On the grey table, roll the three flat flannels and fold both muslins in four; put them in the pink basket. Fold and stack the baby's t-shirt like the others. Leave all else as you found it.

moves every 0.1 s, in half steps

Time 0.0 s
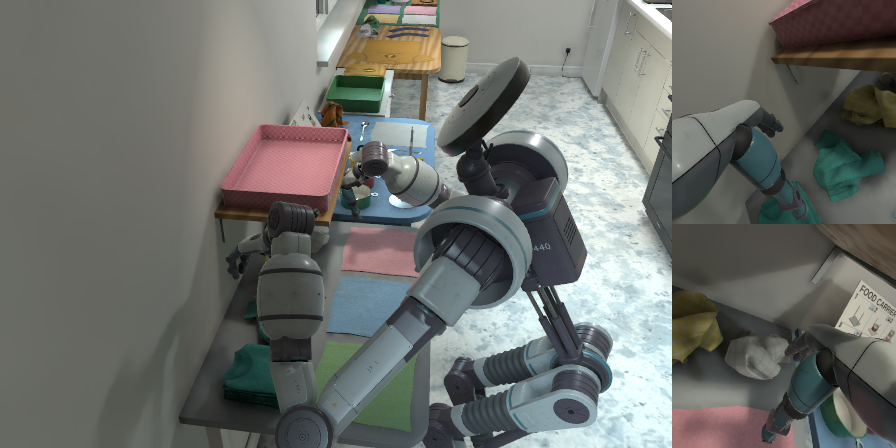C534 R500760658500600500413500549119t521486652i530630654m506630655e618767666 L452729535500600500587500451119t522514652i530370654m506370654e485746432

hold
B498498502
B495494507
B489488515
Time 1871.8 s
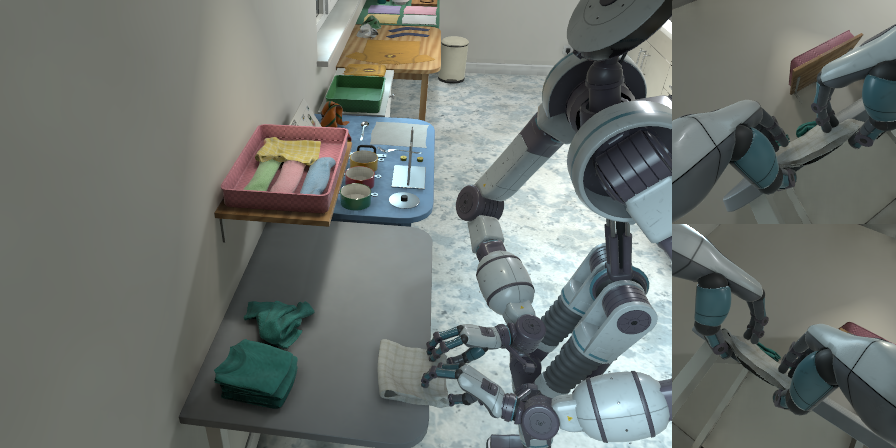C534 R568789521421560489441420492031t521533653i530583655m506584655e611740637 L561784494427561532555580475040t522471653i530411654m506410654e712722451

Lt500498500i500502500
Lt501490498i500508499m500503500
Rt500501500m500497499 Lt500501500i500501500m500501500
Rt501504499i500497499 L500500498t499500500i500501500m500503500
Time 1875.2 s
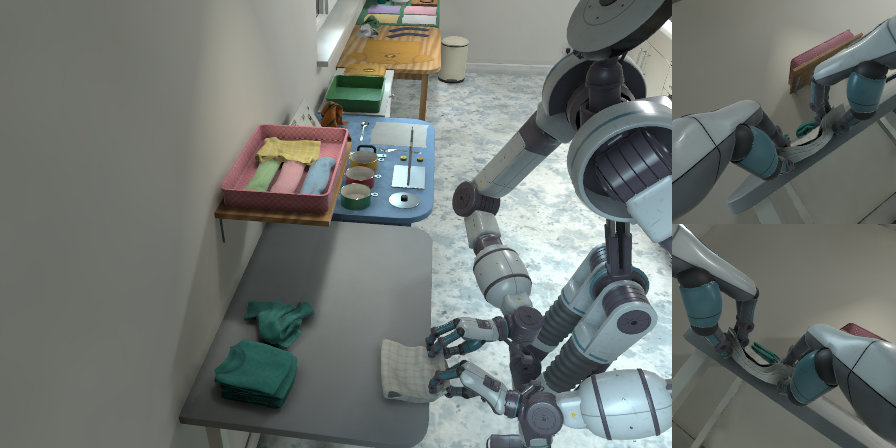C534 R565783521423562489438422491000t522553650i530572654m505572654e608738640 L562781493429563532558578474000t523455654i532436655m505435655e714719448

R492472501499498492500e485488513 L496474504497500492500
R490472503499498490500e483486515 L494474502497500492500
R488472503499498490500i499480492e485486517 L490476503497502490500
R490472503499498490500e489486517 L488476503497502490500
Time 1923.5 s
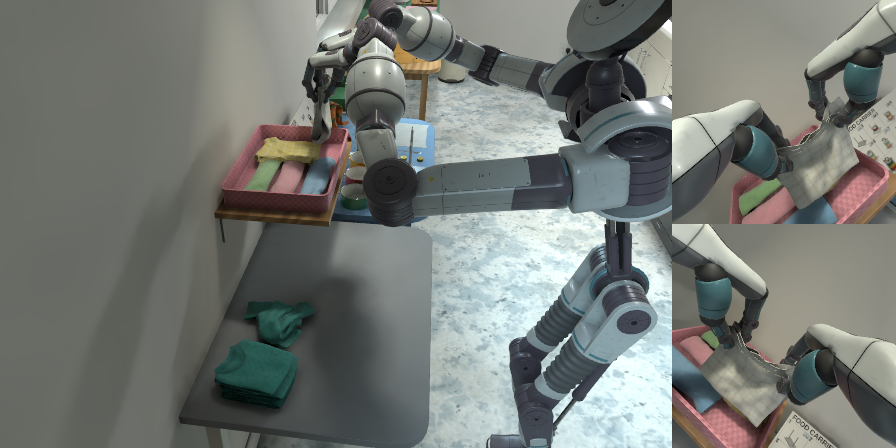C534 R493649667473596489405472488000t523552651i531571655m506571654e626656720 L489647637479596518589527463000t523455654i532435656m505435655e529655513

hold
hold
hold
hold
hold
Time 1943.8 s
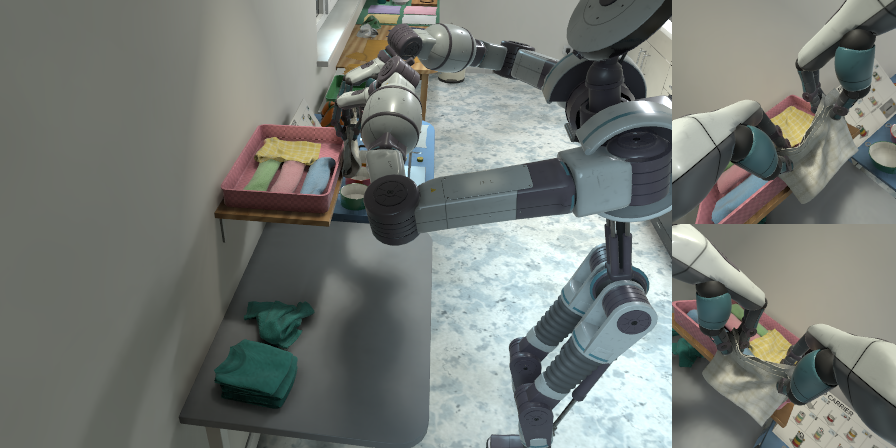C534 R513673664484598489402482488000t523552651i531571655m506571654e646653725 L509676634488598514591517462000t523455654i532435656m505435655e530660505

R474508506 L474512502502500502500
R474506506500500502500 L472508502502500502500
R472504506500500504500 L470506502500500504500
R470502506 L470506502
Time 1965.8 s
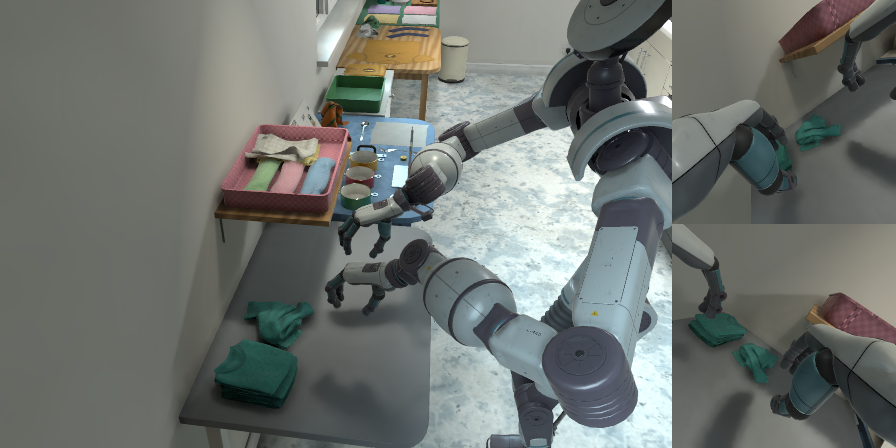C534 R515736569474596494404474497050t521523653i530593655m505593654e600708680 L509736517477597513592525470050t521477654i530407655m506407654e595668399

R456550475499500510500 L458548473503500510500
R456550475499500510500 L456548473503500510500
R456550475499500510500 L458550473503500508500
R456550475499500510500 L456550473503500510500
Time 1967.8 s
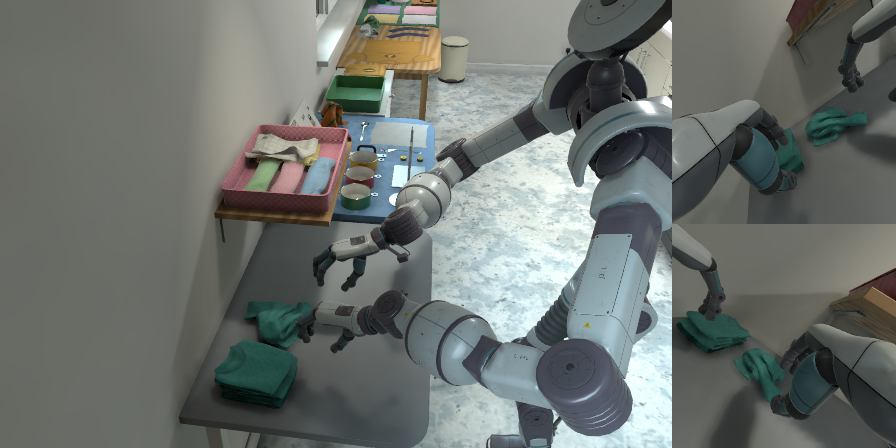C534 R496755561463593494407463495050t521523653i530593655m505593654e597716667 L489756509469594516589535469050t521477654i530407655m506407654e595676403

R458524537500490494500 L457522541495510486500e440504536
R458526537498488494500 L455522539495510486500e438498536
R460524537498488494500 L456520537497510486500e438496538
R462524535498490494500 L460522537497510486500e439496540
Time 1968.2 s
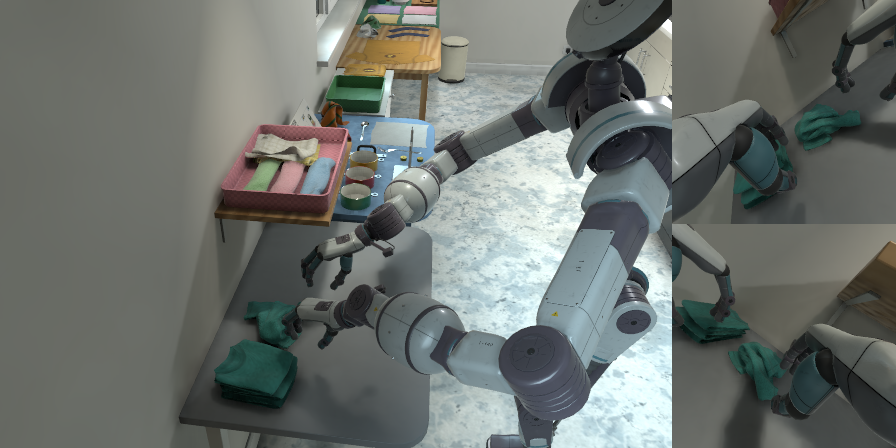C534 R488761568468594490406467488050t521523653i530593655m505593654e596711672 L481761517479597515589525462050t521477654i530407655m506407654e583677410

R460520533500490494500 L458518537495510488500
R462524535500490494500 L458520537495510488500
R460524535500490494500e483468515 L459522539495510486500
R464524533500490494500 L460518537495508486500
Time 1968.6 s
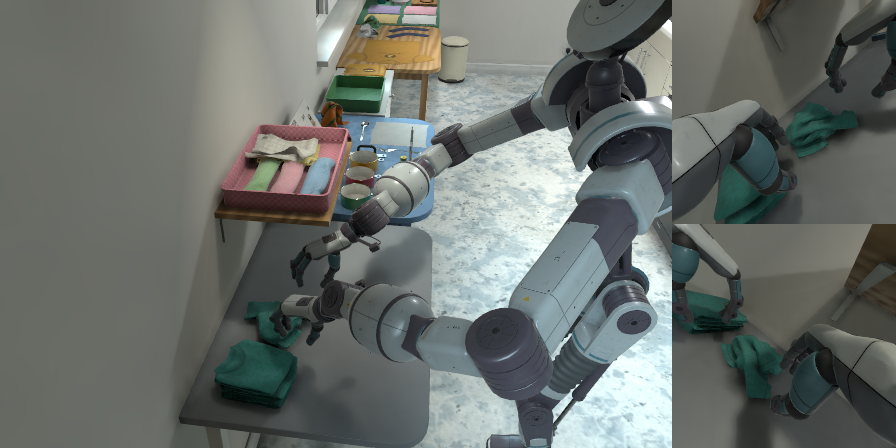C534 R480766575473596489406471482050t521523653i530593655m505593654e593706675 L473765524489599513588516455050t521477654i530407655m506407654e571676419

R475512522 L474510524497506492500
hold
L502500498
hold
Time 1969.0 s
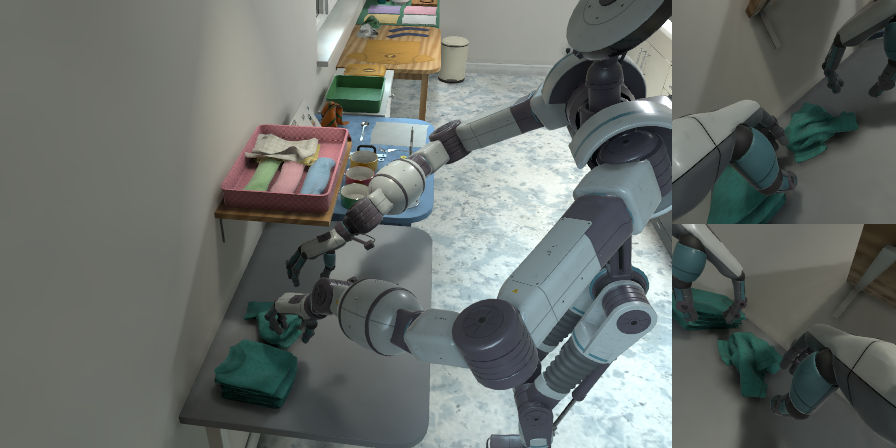C534 R479767576474596488406472480050t521523653i530593655m505593654e592704676 L471766526491599512587513453050t521477654i530407655m506407654e566675424

hold
hold
hold
R500502500
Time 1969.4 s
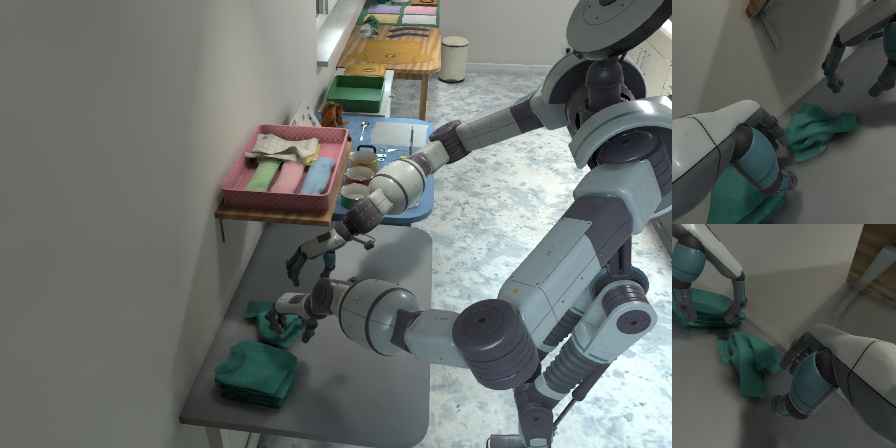C534 R478767577474596488406472480050t521523653i530593655m505593654e592704676 L471766526491599512587513453050t521477654i530407655m506407654e566675423

L502500500
hold
hold
hold
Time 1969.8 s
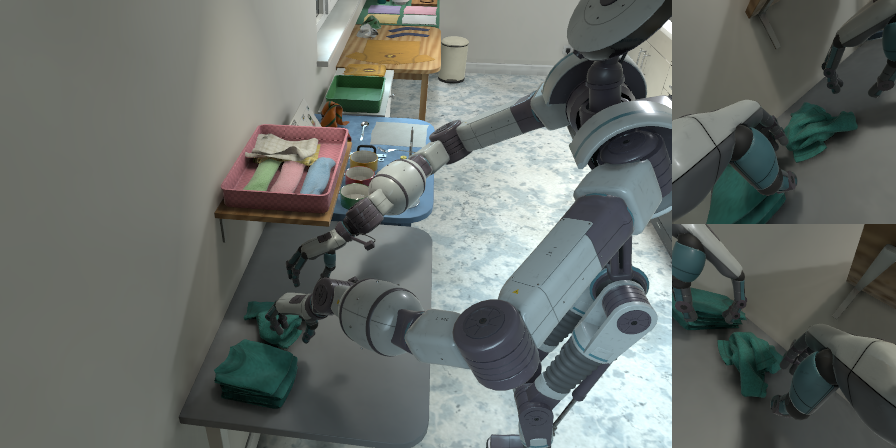C534 R479767577474596488406472480050t521523653i530593655m505593654e592704676 L471766526491599512587514453050t521477654i530407655m506407654e566675423

R517498513498498502500 L491496517496514496500
R536496524498494504500 L482492531494526494500
R546494533498494506500 L475484542492534495500
R546496531497494508500 L479486542492534495500e439442548
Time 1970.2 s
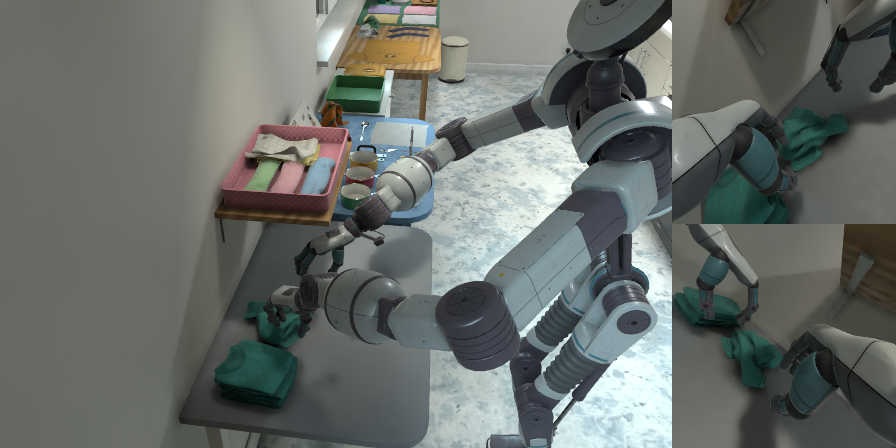C534 R485766581471595486408469478050t521523653i530593655m505593654e598704681 L468765532496600509578508438050t521477654i530407655m506407654e559669429

R546496529497494508500 L479486540491534493500e441446552
R544496527498492506500 L476486536491534493500e450462554
R540496525498494506500 L479490538491534493500e460484555
R538498523498494506500 L481492541492534495500t500498500i500502500m500502500e466502556
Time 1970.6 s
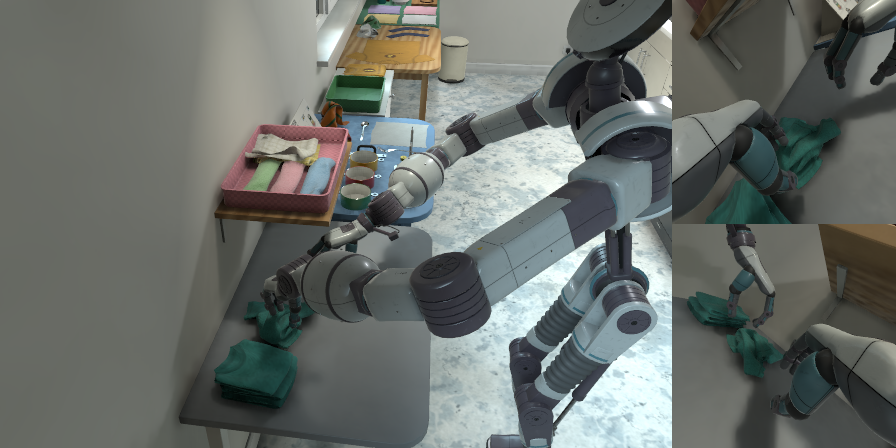C534 R494765586467593484411463474050t521523653i530593655m505593654e607704689 L464762539502600503561501421050t521477654i530407655m506407654e548661439

R531504520498494504500 L487502547492532495500e468512558
R523506516498492504500 L489508551490530495500
R517510511498492504500 L492516553488528497500
R511508511498492504500 L492516555486528497500
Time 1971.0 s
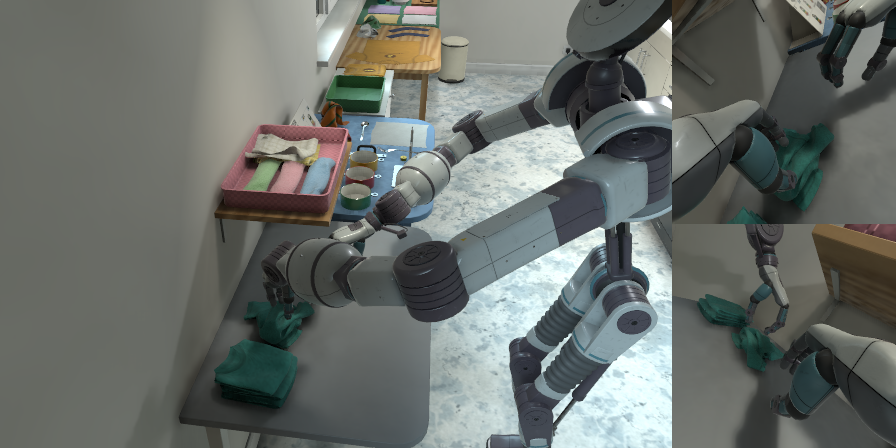C534 R498766589464592481413460470050t521523653i530593655m505593654e614703693 L462764549504600495543493410046t521476654i530409655m506409654e542664452

R511508509498494502500 L496520552486528497500
R513510509498494502500 L494520555488526497500
R513510509498492504500 L494518553488526499500
R511510509498492504500 L496518554486528499500e478508586
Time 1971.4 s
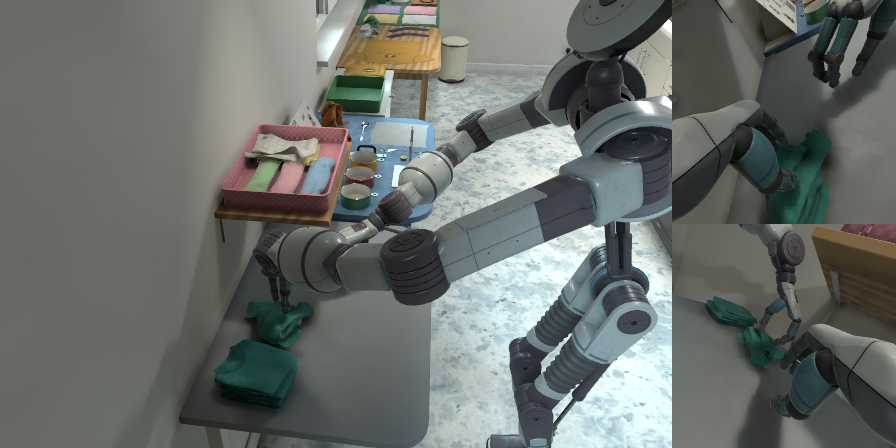C534 R501768591463591478416458466050t521523653i530593655m505593654e617703695 L461768560505599485525484404046t521476654i530409655m506409654e537668468

R509510511498494504500 L496520552486528499500e478506590
R511510509498494502500 L493518551488526499500
L498514532492516499500
hold
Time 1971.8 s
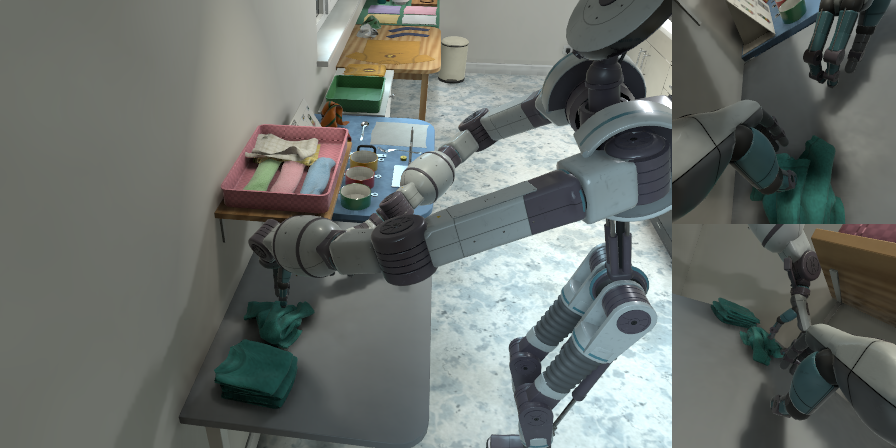C534 R502770593463590476418456463050t521523653i530593655m505593654e620703697 L460771568503597477510477403046t521476654i530409655m506409654e534670484

hold
R502502498500500500500
hold
hold
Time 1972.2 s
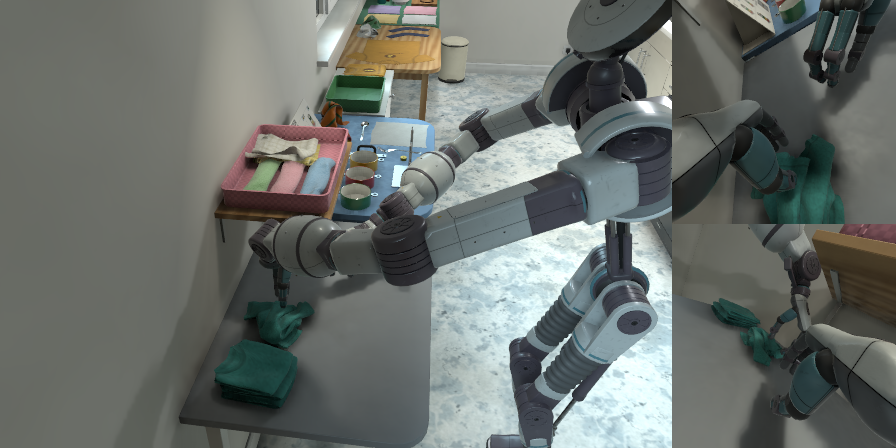C534 R502770592463590476418456463050t521523653i530593655m505593654e620703697 L460771567503597477510477403046t521476654i530409655m506409654e534670484

R498498502
hold
hold
hold
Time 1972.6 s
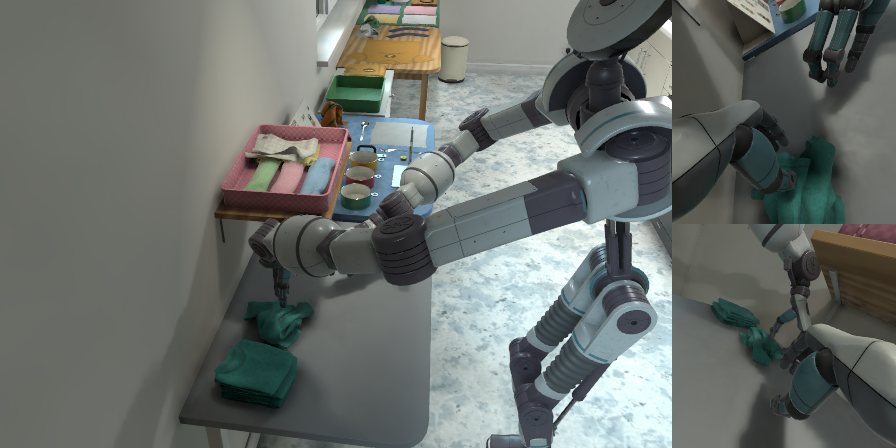C534 R502769592463590476418456463050t521523653i530593655m505593654e620703697 L460771568503597477510477403046t521476654i530409655m506409654e534670484

L500498500
hold
hold
hold
L500510502
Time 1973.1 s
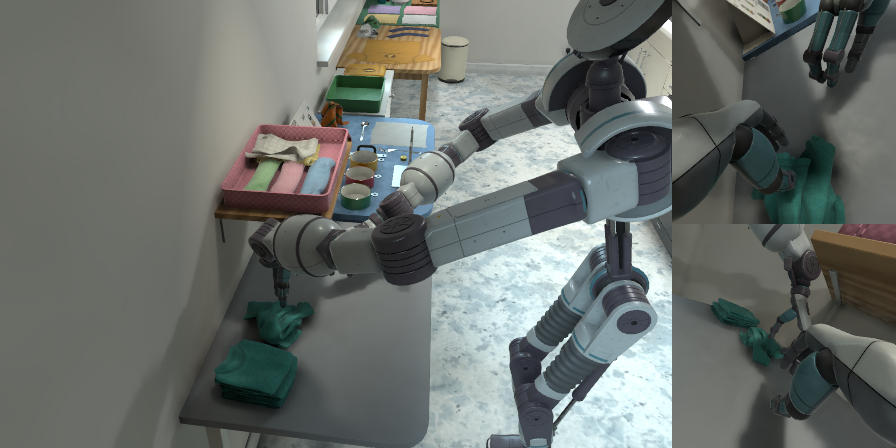C534 R502769592463590476418456463050t521523653i530593655m505593654e620703697 L460771568503597477510477403046t521476654i530409655m506409654e534670484

L500520506
L501526508498500498500
L498524506496500500500t500497500i500502500m500502500
L498514502496500500500t500496499m500501500
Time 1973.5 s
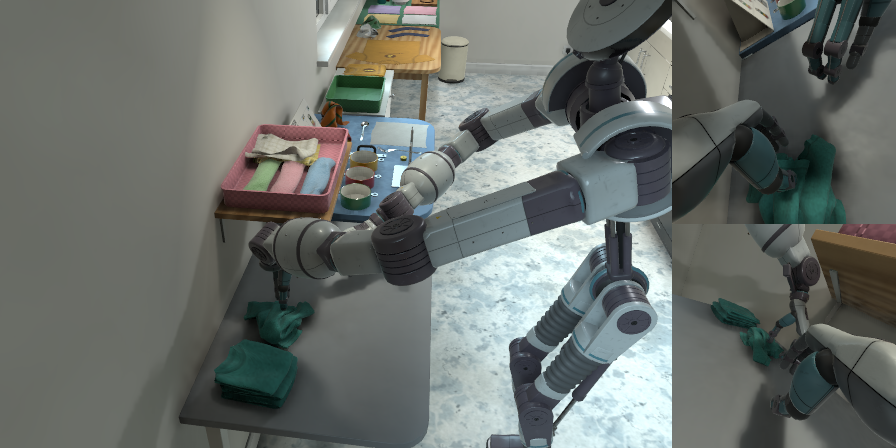C534 R502769592463590476418456463050t521523653i530593655m505593654e620703697 L460775569503597476510476403045t521475654i530410655m506409654e534673487

L500506498t501490498i500506499m500503499
L500500494t500497500i500503500m500503500
L500500494t500498500i500502500m500501500
L502502494t501490498i500507498m500504499
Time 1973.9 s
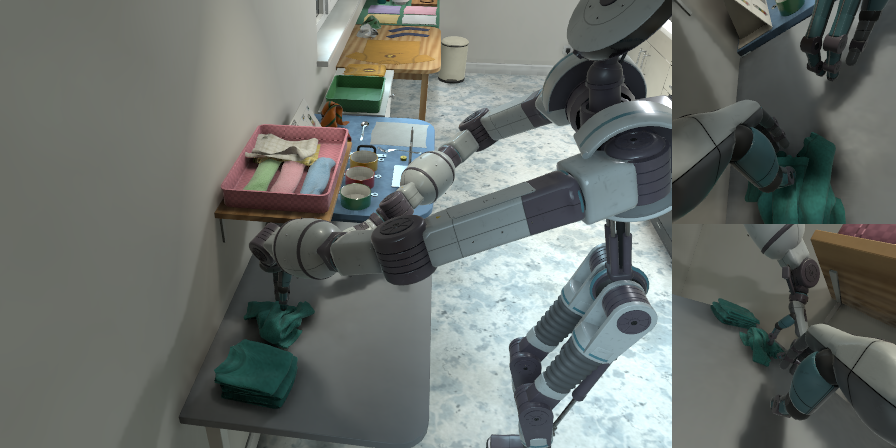C534 R502769592463590476418456463050t521523653i530593655m505593654e620703697 L460776568503597475510475404036t521469653i530414654m506412654e534673487

L502502494t500499500i500502500m500502500
L502500494t500499501i500502501m500504501
L500500494t499501501i500501501m500503501
L500500494t500498500i500504500m500505500
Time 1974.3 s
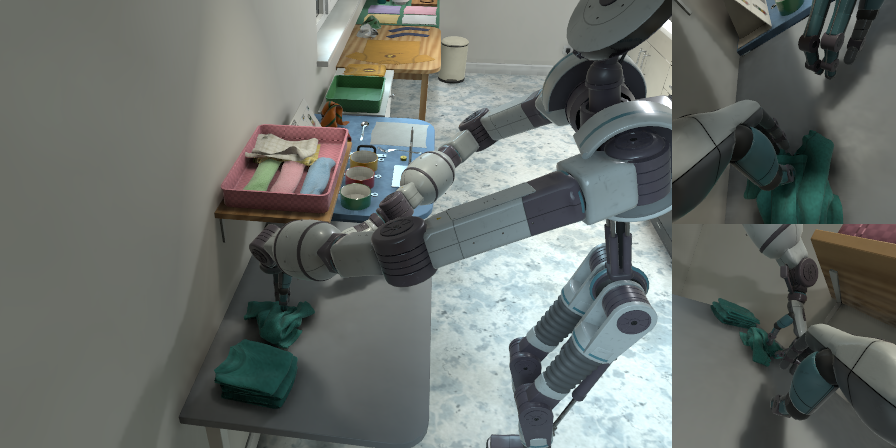C534 R502769592463590476418456463050t521523653i530593655m505593654e620703697 L460776567503597475510475404028t522466653i530418655m506416655e534673486

L502502494t500496500i500505500m500505500
L502502494i500505500m500505500
L500500494t500497500i500505500m500505500
L500500494t500497500i500504500m500505500
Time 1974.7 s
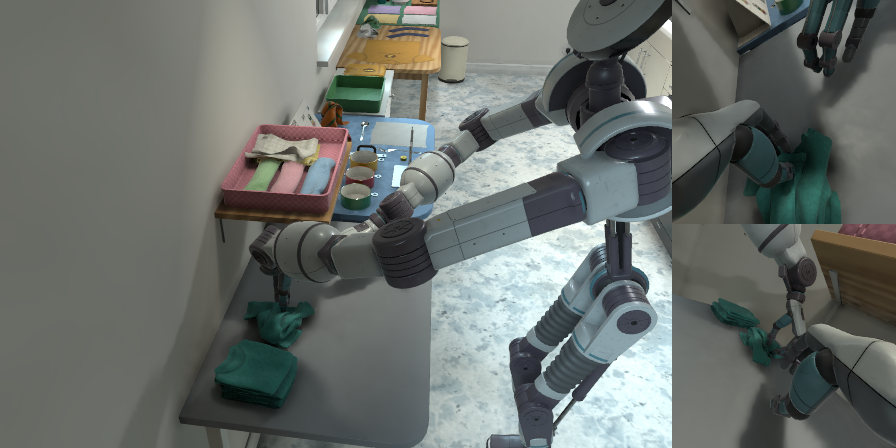C534 R502769592463590476418456463050t521523653i530593655m505593654e620703697 L460776566503597475510475404018t522462653i530424655m506423655e535673485

L502500494t500496500i500504500m500505500
L502500494i500505500m500505500
L501498492t499496500i500505500m500505500
L500496494t499496500i500505500m500505500
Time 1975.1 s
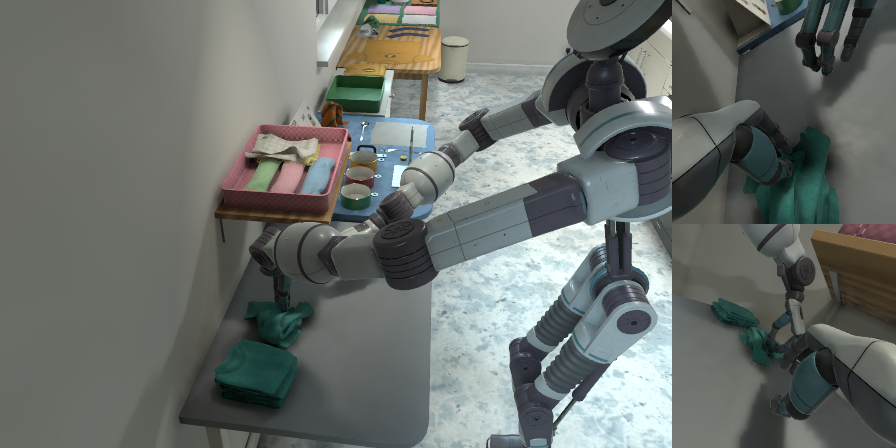C534 R502769592463590476418456463050t521523653i530593655m505593654e620703697 L460776564503597475510475404008t522458653i530429655m506429655e535673484

L500496496t500496500i500506500m500506500
Lt500495500i500506500m500506500
Lt500495500i500506499m500506499
Lt500495500i500506499m500506499
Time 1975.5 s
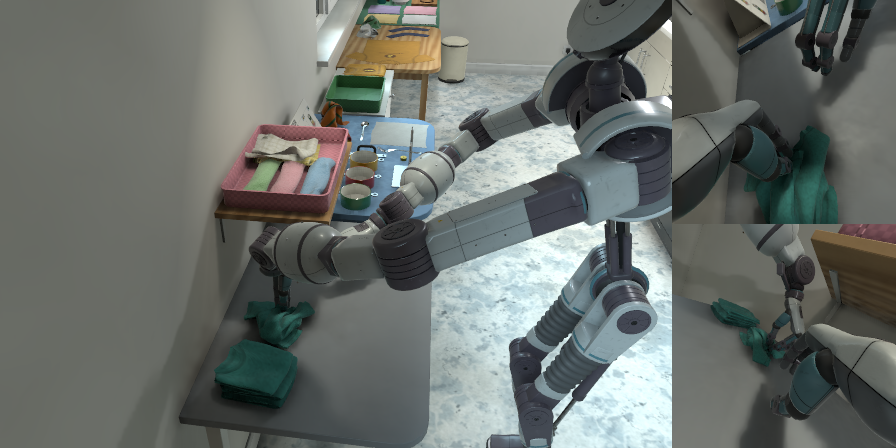C534 R502769592463590476418456463050t521523653i530593655m505593654e620703697 L460776564503597475510475404000t521455654i530435655m506435655e535673483

Lt500493499
Lt502486496i499509497m501506497
Lt503473490i499517493m501510495
Lt504464485i498523490m501514493
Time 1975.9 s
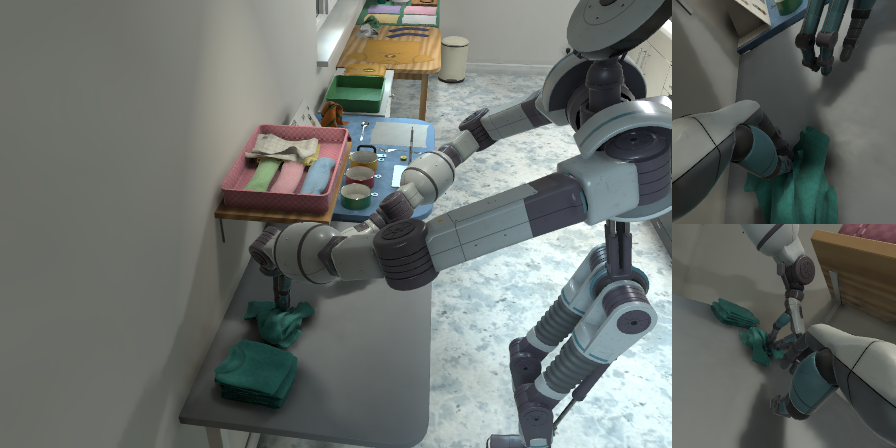C534 R502769592463590476418456463050t521523653i530593655m505593654e620703697 L460776564503597475510475404000t521453654i531439655m506436656e535673483

Lt504465485
hold
hold
hold
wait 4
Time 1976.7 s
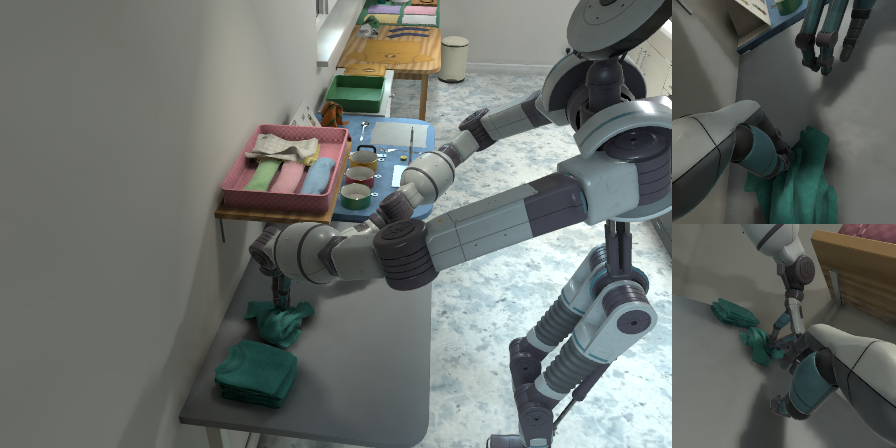C534 R502769592463590476418456463050t521523653i530593655m505593654e620703697 L460776564503597475510475404000t519450653i530442653m503436656e535673483

L501488492506494502500
L505474482512488501500e506484445
L504466476514486503500e509480431
L506466476516486503500e512484435
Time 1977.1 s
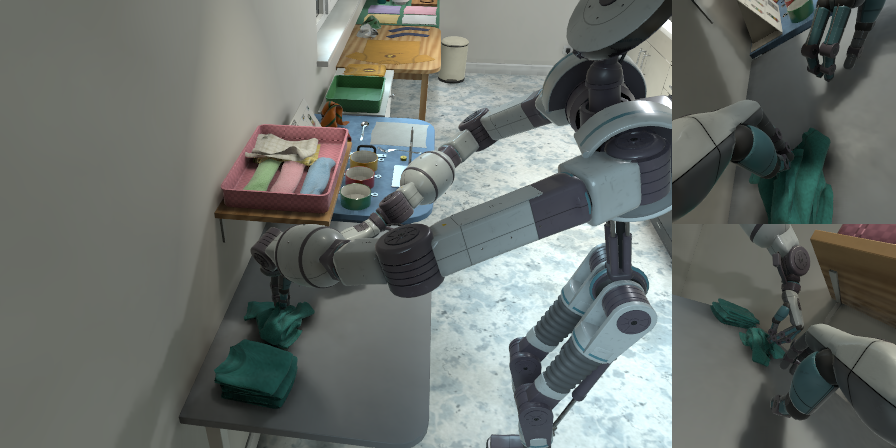C534 R502769592463590476418456463050t521523653i530593655m505593654e620703697 L461771561503598483518483403000t519450653i530442653m503436656e536670475

L508474477514484501500
L507472479514482501500
L509474481514482501500
L511476479512480501500
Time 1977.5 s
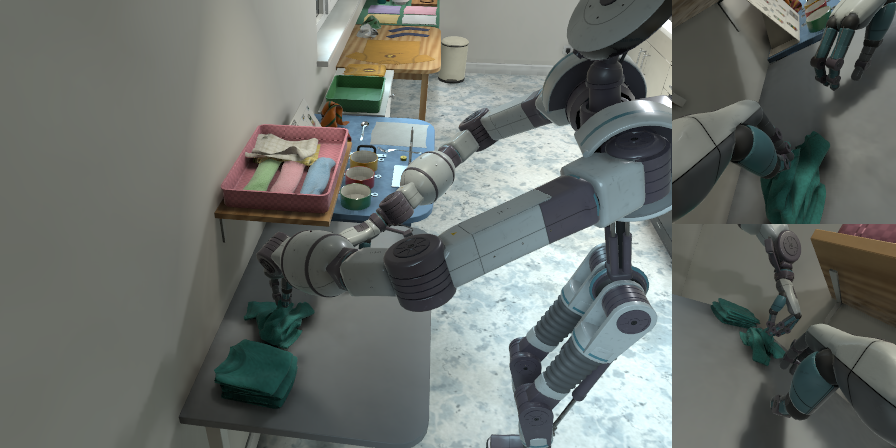C534 R502770593463590476418456463050t521523653i530593655m505593654e620703697 L463766557503600493530492405000t519450653i530442653m503436656e539668463

L510474477512480503500
L509474479512482503500
L511476479514482501500
L509476481514484501500
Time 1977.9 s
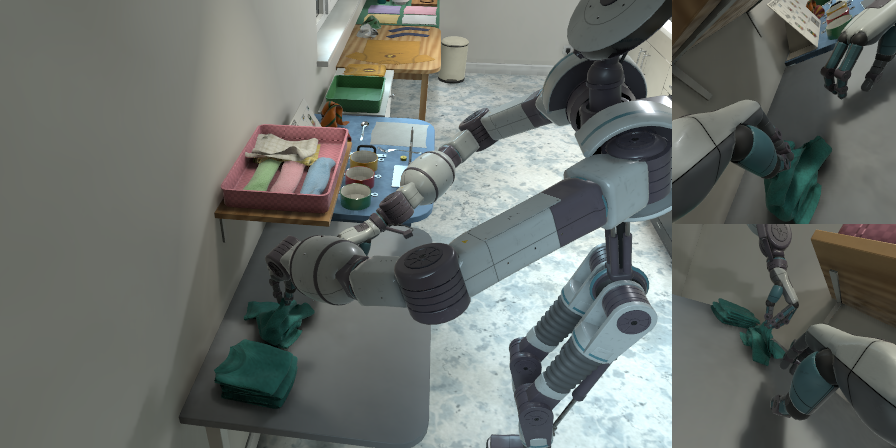C534 R502769592463590476418456463050t521523653i530593655m505593654e620703697 L465760553502600502543501410000t519450653i530442653m503436656e543665452

L505484486508490501500
L502494496502496500500
hold
L500500502
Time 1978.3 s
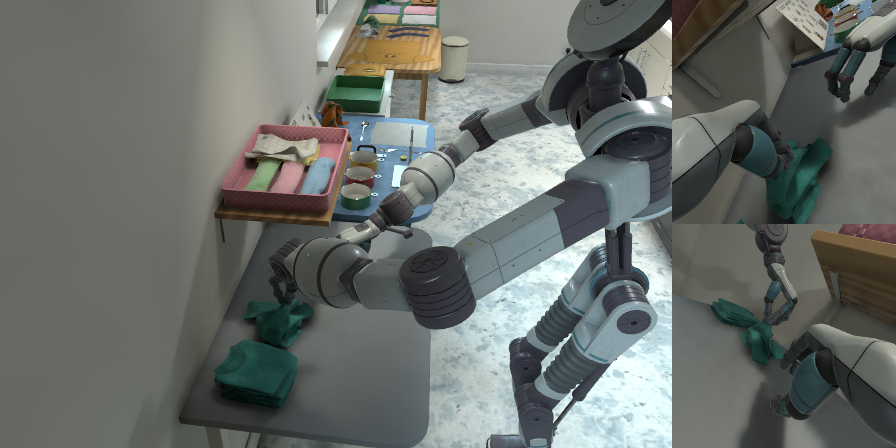C534 R502769592463590476418456463050t521523653i530593655m505593654e620703697 L465759552502600504545503411000t519450653i530442653m503436656e544664448

hold
hold
hold
hold
hold
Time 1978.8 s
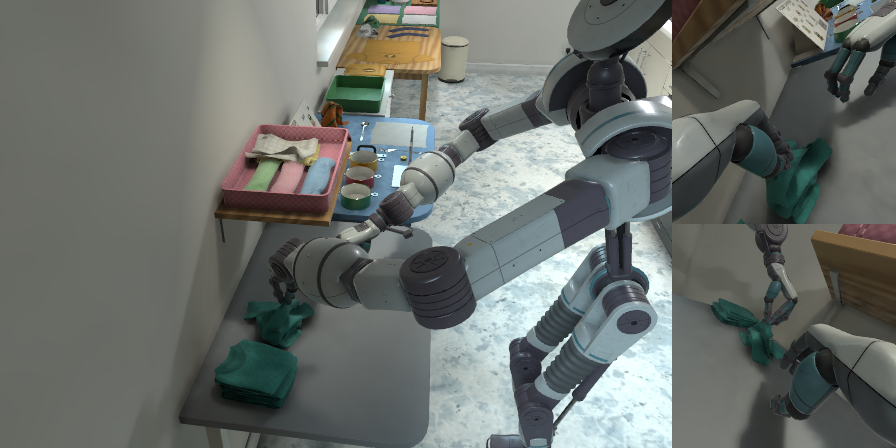C534 R502769592463590476418456463050t521523653i530593655m505593654e620703697 L465759552502600504545503411000t519450653i530442653m503436656e544664448

R508498499498498502500 L508486493502496500500e503482486
R516494499498496504500 L517470487502492500500
R522490498498496504500 L521456483504490500500
R522490496498496502500 L525458482504490500500
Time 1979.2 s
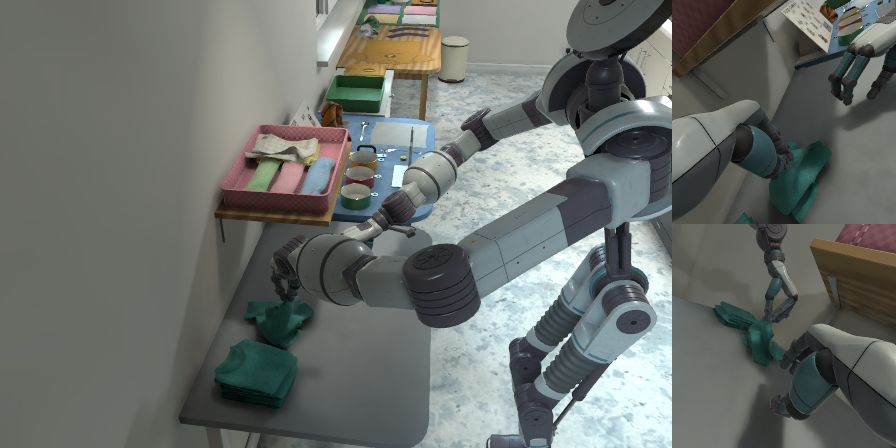C534 R505768592461589475419454462050t521523653i530593655m505593654e622703698 L468754550502600506549504413000t519450653i530442653m503436656e546659443

R520492497498496502500 L523462484502490500500
R518490497498496504500 L521462485502490498500
R520492499498496504500 L519460485502490498500
R520492499498496504500 L523462484504490498500e516472467
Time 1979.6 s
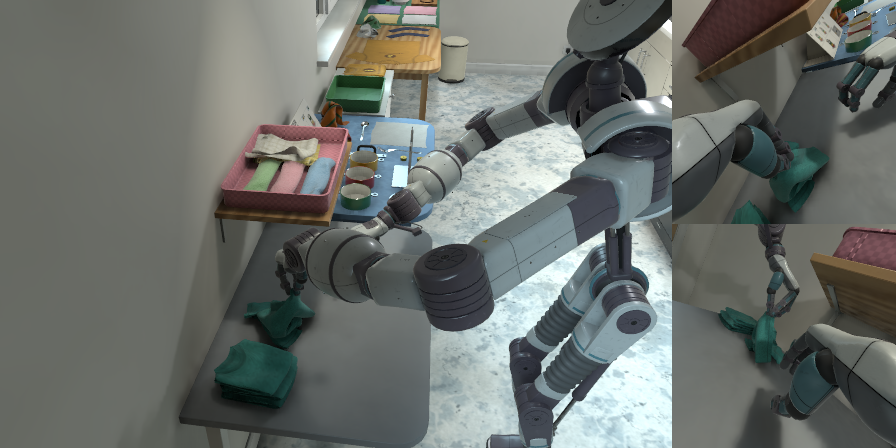C534 R509766592460588473422452461050t521523653i530593655m505593654e626703699 L472746547502600507556505417000t519450653i530442653m503436656e549654436

R520490497498496504500 L523460484504492500500
R518492495498496504500 L525462484502492500500
R516492495498496502500 L523462484500492498500
R516494495498496502500e510496505 L525464488500492496500
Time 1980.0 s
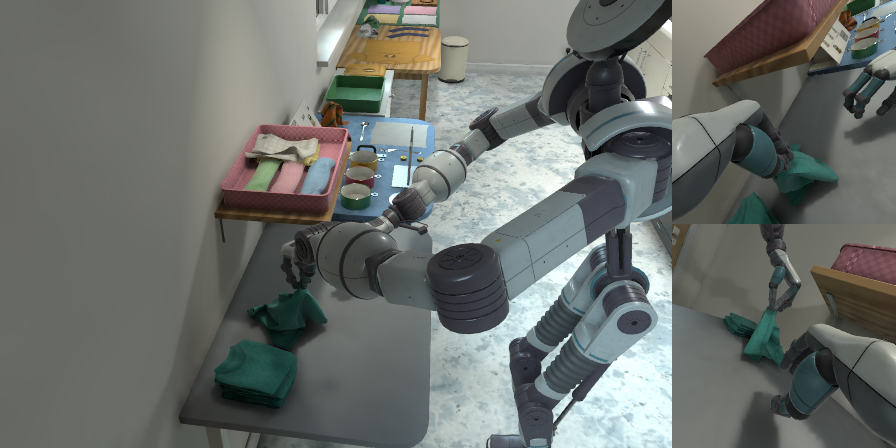C534 R512764591459586470424450459050t521523653i530593655m505593654e629704700 L477738544501600509561506421000t519450653i530442653m503436656e553649429

R516494495498496502500e510498505 L525466490500494496500
R516494493498496504500e512502503 L527466490500494496500
R516496493498496504500 L529466488498494496500
R515494491498496504500 L529466490498494498500
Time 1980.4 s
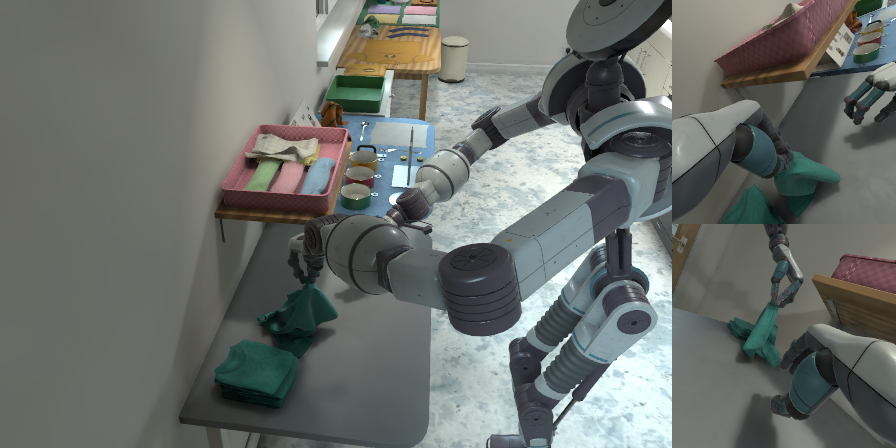C534 R515763589458585468426447458050t521523653i530593655m505593654e632704701 L483731542503600509564505424000t519450653i530442653m503436656e557645424

R515494491498496502500 L527466490498494498500
R514494493498496502500 L527468490500494496500
R514496493498496502500 L527466490500494496500e517478481
R514496493496496502500 L529466490500494496500
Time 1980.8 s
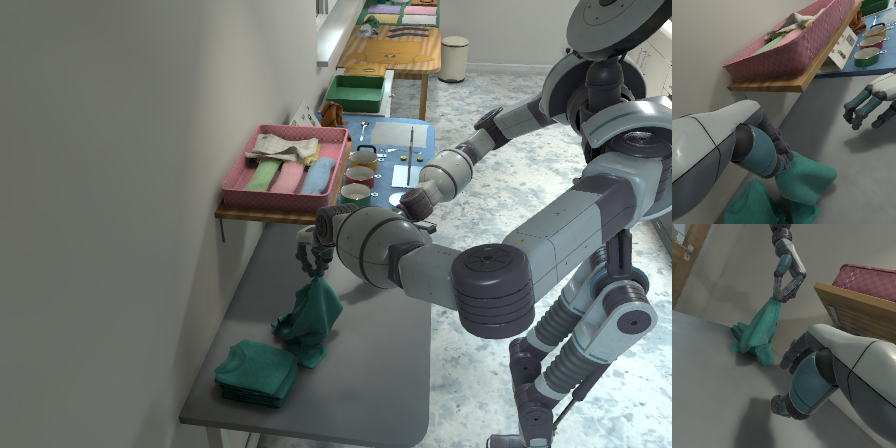C534 R518762588457584466428446456050t521523653i530593655m505593654e634704702 L489724540505600509568503427000t519450653i530442653m503436656e560642420

R515494491496496504500 L529466490498494496500
R515494491 L529468490498494496500
R515494491498496504500 L527466490498494496500
R514494493 L527464490
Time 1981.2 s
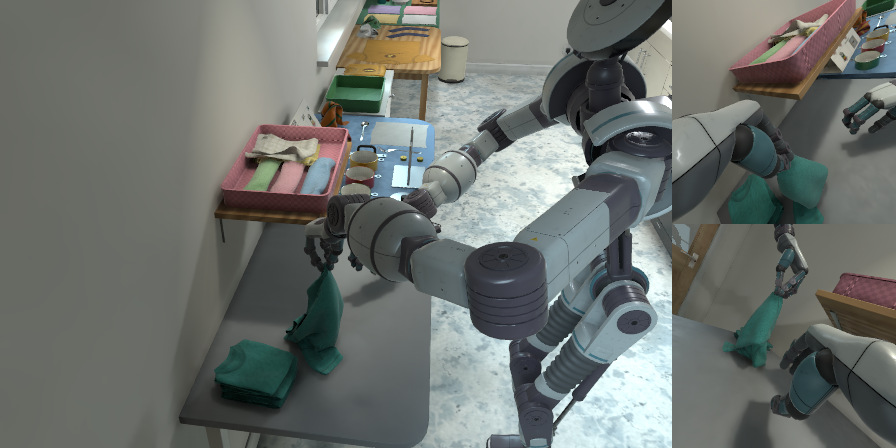C534 R521760586456582463431443456050t521523653i530593655m505593654e637706701 L495717537506600508571501430000t519450653i530442653m503436656e564639416

R514498493498496502500 L527466490500494498500
R514496493498496502500 L527468490500494498500
R510496495 L518480493
L506492498
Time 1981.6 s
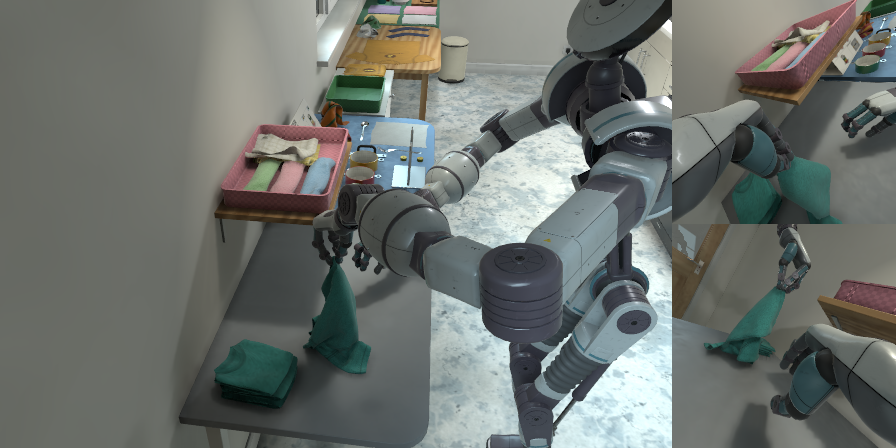C534 R524760584455581462433442454050t521523653i530593655m505593654e639706701 L500711535507599508573501432000t519450653i530442653m503436656e568637413

L500500502498500498500
hold
L498500500
hold
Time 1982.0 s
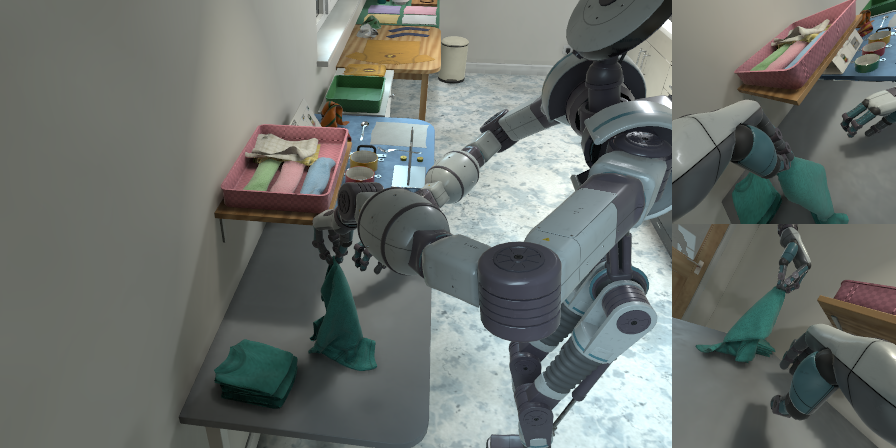C534 R524760585456581462433442455050t521523653i530593655m505593654e639706701 L500711536507599507573499432000t519450653i530442653m503436656e567637413

hold
hold
R502498498
hold
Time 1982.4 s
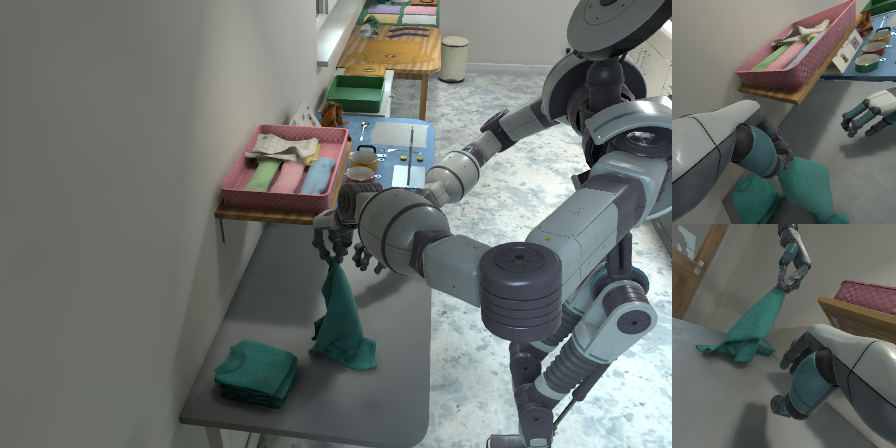C534 R524759584456581462433442455050t521523653i530593655m505593654e639706701 L500711535507599507573499432000t519450653i530442653m503436656e567637413

hold
hold
hold
hold
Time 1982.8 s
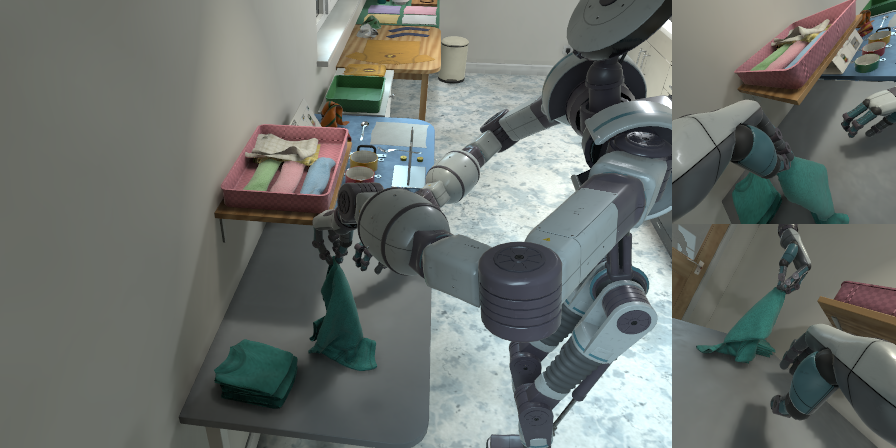C534 R524759584456581462433442455050t521523653i530593655m505593654e639706701 L500711535507599507573499432000t519450653i530442653m503436656e567637413

hold
hold
hold
hold
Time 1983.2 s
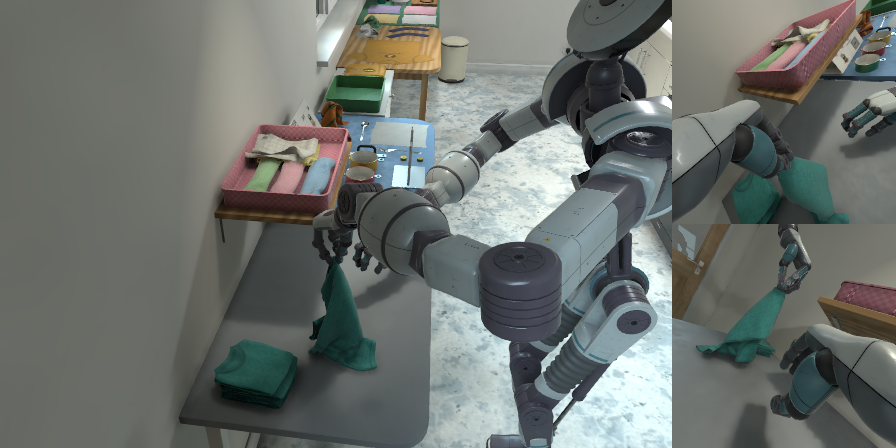C534 R524759584456581462433442455050t521523653i530593655m505593654e639706701 L500711535507599507573499432000t519450653i530442653m503436656e567637413

hold
hold
hold
R504488496498498502500 L504478498500500496500
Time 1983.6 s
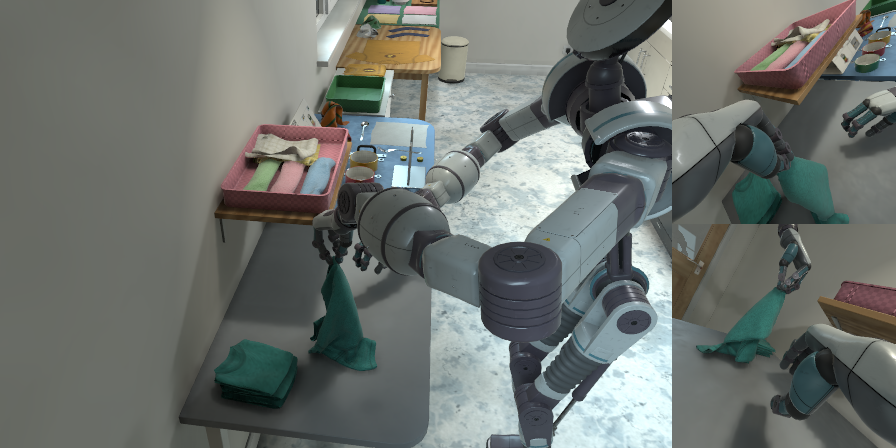C534 R524759584456581462433441455050t521523653i530593655m505593654e639706701 L500711535508599507573499432000t519450653i530442653m503436656e567637413

R509476491498498504500 L506458494498502494500e502474498
R513470489498496504500 L507444491496504494500
R515474489498496502500 L509448489495504492500
R513472489496496502500 L507446491495502492500
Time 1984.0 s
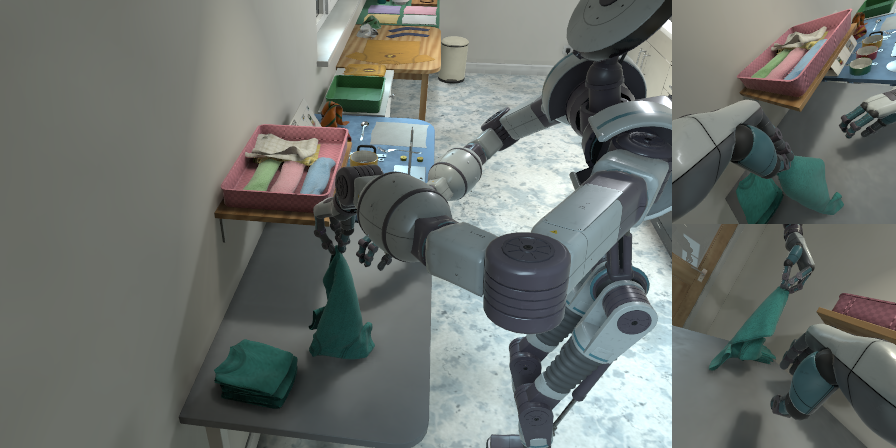C534 R527753582455579459436439454050t521523653i530593655m505593654e640705702 L502700533512599504572494430000t519450653i530442653m503436656e568632412

R513472489498496502500 L505446490495502492500
R513472489498496504500 L505446492495502492500
R513470489498496504500 L505446490495504492500e500474502
R513474487496496502500 L507448491495504492500e498474504
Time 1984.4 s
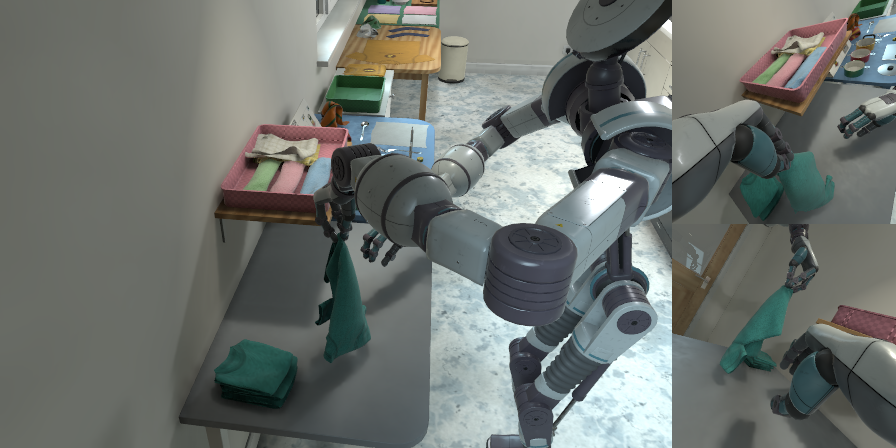C534 R530747579454578457438437453050t521523653i530593655m505593654e641704704 L503690531517599501570489429000t519450653i530442653m503436656e568628412

R511470487496496502500 L505446492495504492500e498474504
R507474487498494502500 L508446493495502492500
R505474488498494502500 L508446493495502492500
R503476488498494502500 L506446496495504492500
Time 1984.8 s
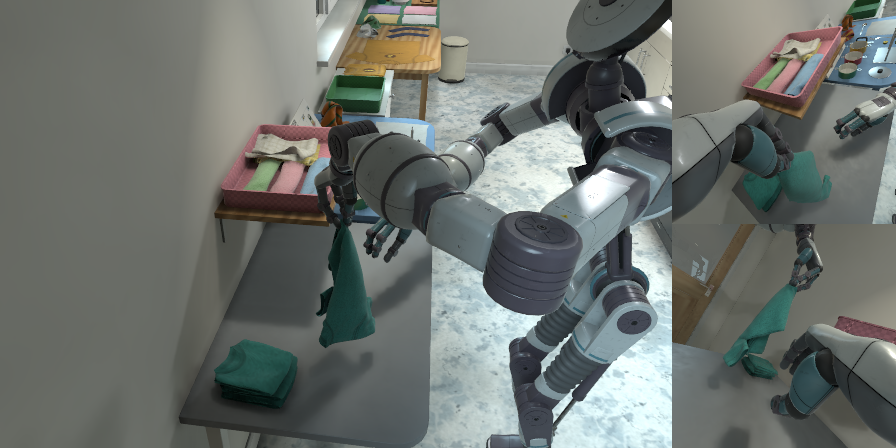C534 R531742577454576454441435452050t521523653i530593655m505593654e640702705 L505678530522598498568484428000t519450653i530442653m503436656e569623413

R505476486498494502500 L506450496495504492500
R503476486498494502500 L508448495496504494500
R503476486498494502500 L508446495496504494500e498474506
R503476486500494500500 L508446495495504492500
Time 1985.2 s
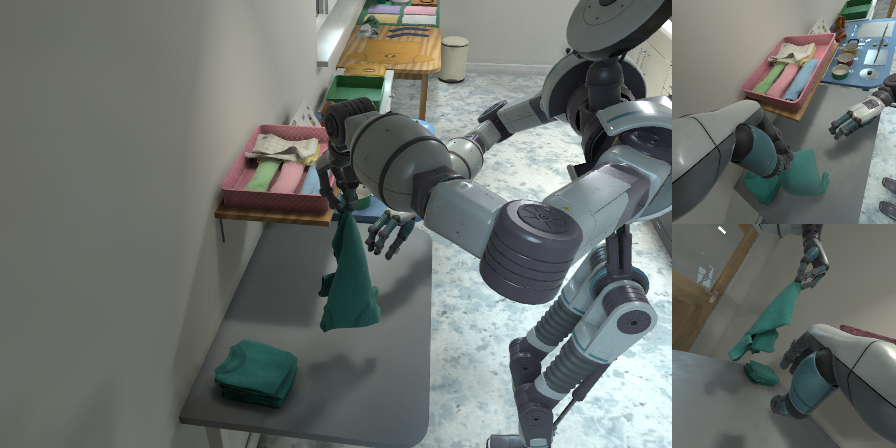C534 R532737574455575451444434450050t521523653i530593655m505593654e637700706 L507668529526596495565479427000t519450653i530442653m503436656e568620414

R501474486500494500500 L508446495495504492500
R501476486498494500500 L508450495495502492500
R503480486498494502500 L506452496496502494500
R501484490 L504466498
